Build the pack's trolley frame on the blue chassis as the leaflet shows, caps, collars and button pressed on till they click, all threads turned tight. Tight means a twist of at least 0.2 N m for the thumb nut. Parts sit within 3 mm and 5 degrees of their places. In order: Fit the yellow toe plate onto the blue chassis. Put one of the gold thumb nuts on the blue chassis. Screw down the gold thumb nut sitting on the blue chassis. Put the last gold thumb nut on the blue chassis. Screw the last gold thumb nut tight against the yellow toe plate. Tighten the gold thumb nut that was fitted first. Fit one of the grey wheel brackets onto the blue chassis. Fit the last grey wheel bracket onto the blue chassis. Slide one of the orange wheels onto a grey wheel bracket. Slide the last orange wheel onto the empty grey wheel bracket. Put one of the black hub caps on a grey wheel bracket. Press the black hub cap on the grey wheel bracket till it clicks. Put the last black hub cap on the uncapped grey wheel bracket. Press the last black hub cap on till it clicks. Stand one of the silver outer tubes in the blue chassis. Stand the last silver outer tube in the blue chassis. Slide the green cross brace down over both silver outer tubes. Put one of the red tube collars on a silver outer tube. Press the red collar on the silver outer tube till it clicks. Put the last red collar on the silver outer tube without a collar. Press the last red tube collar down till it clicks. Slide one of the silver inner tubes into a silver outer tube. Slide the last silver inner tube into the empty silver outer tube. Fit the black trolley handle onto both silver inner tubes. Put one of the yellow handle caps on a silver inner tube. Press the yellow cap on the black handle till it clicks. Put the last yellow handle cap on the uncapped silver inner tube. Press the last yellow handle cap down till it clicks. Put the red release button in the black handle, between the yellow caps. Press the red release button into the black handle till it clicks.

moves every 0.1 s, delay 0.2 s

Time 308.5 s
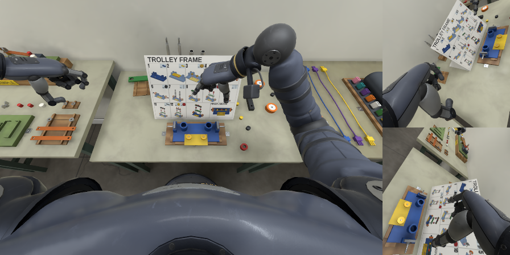C563 R516590326503599510405500531062t515495624i515601625m506543574r490540566l478539559e594595294 L411578316500600500436500423031t516485607i516422607m506456574r490460566l479461560e361537227 E500563

R543525515503509498500
R543525512504510497500t500509501i500490501m500500499r500500499l501501499
R543525511505510497500t500503500i500497500m500501500r499500500l501500500
R544524510505510497500t500509500i500492500m500500498r500500498l500500499e522500463
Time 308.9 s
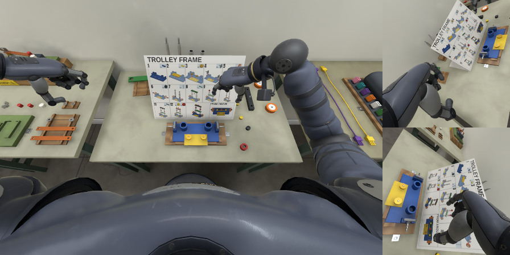C563 R534601333506599511409501542051t515502625i515593626m506543574r490540566l478539559e606596281 L411578316500600500436500423031t516485607i516422607m506456574r490460566l479461560e361537227 E500563

R545524509506511496500t500496499i500503499m500500501r500500501l500500501
R545524508506511495500
R544523508506511495500
R544523508506511495500i500502500
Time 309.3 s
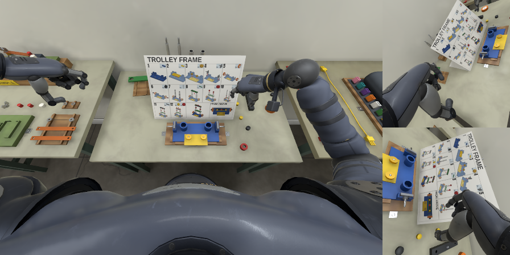C563 R554611338512598517417501556041t515508625i515586626m506543573r490540565l479539559e617596265 L411578316500600500436500423031t516485607i516422607m506456574r490460566l479461560e361537227 E500563

R544523509506510495500
R544524510506510494500
R543524511506511494500
R542524513505511494500e498506486
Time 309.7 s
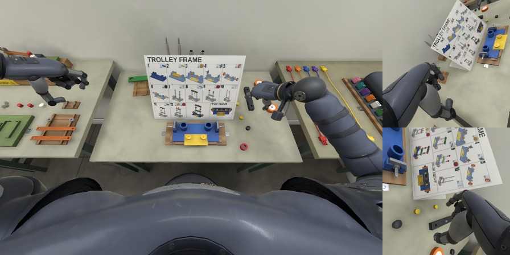C563 R573621342522595523427501568050t515503624i515591625m506543574r490540566l479539560e623592251 L411578316500600500436500423031t516485607i516422607m506456574r490460566l479461560e361537227 E500563

R541525514505511494500
R540526516505511494500
R537526517504510495500
R528521514503508496500
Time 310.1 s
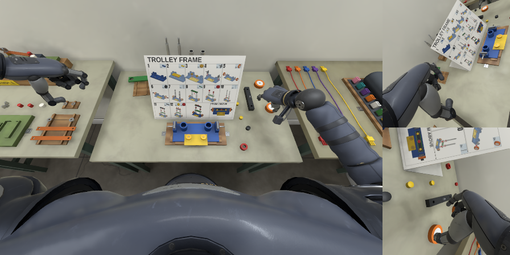C563 R593632348534590525439501580050t515502624i515591625m506543574r490540566l479539560e623594245 L411578316500600500436500423031t516485607i516422607m506456574r490460566l479461560e361537227 E500563

R518514510502505497500
R508507505501503498500
hold
hold
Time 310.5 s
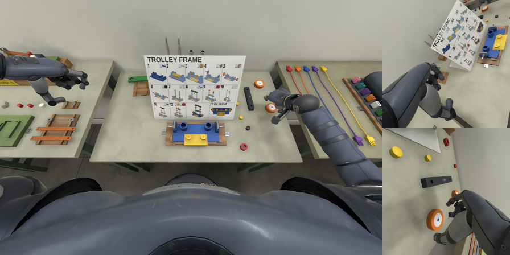C563 R605640353542587525449500586050t515502624i515591625m506543574r490540566l479539560e620598245 L411578316500600500436500423031t516485607i516422607m506456574r490460566l479461560e361537227 E500563

R499500500
hold
R501505501
R504512503501500501500
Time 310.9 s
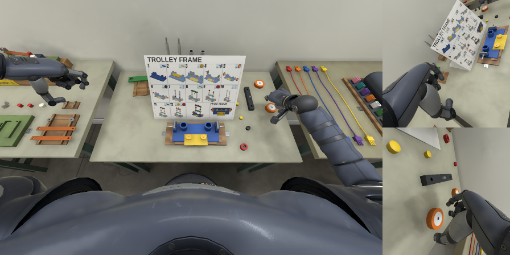C563 R606642354544587524450501587050t515502624i515591625m506543574r490540566l479539560e620599246 L411578316500600500436500423031t516485607i516422607m506456574r490460566l479461560e361537227 E500563

R505517504
R506519504
R505514503
hold
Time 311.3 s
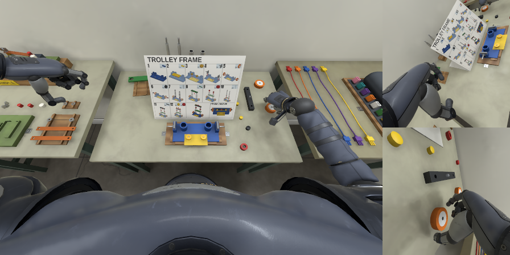C563 R608647355543587525450500587050t515502624i515591625m506543574r490540566l479539560e618600246 L411578316500600500436500423031t516485607i516422607m506456574r490460566l479461560e361537227 E500563

R500501500
hold
Rt500506500i500494500
hold
Rt500506500i500494500
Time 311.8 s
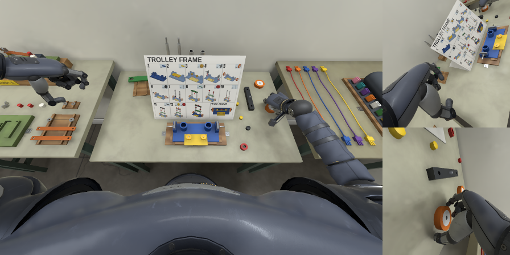C563 R609650356543587525450499587050t515502624i515591625m506543574r490540566l479539560e618601246 L411578316500600500436500423031t516485607i516422607m506456574r490460566l479461560e361537227 E500563

Rt500505500i500495500
Rt500505500i500495500
Rt500505500i500495500
Rt500504500i500495500
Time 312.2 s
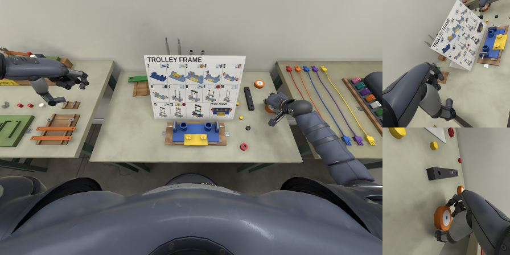C563 R609650356543587525450499587041t515508624i515584625m506543574r490540566l479539560e617601246 L411578316500600500436500423031t516485607i516422607m506456574r490460566l479461560e361537227 E500563

Rt500500501i500499500
Rt500508500i500492500m500500499r500500499l500500499
Rt501516498i501485498m500500497r500500497l500500497
Rt502521497i502480497l501500497
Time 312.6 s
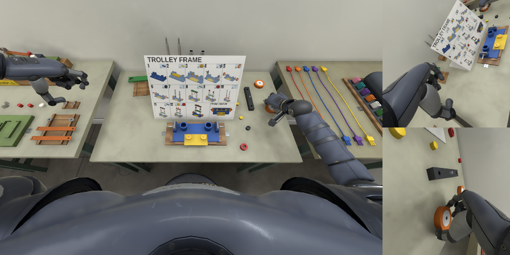C563 R609650356543587525450500587036t515511624i515580625m506543574r490540566l479539560e618601246 L411578316500600500436500423031t516485607i516422607m506456574r490460566l479461560e361537227 E500563

Rm500500497r500500497
R500496500t502522497i502478496m500500497r500500497l501501498
R500490500m500500497l501500498
R500486501m500500497r500500497l500500498
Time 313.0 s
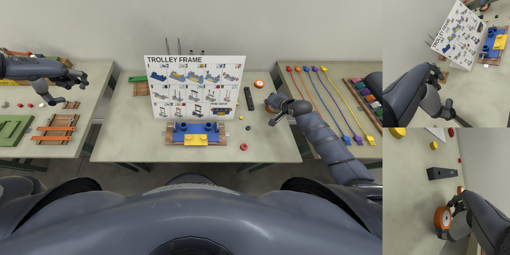C563 R609650356543587525450499587033t515513624i515579625m506543571r490540563l479539557e617601246 L411578316500600500436500423031t516485607i516422607m506456574r490460566l479461560e361537227 E500563

R500485500m500500497r500500497l500500498
R500489500
Rt501522496m500500497r500501497l500501498
R500499500
